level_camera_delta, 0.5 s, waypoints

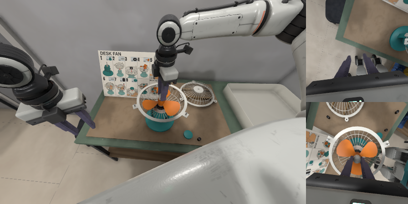R 42 353 324, 0 100 0, 26 0 -97, 30. L -260 360 164, 0 100 0, 91 0 42, 49. Base. Head -21 51. Camera 581, 0 78 63, 100 0 0

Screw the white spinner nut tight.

R500500501500505500515 L500500500 B500500500
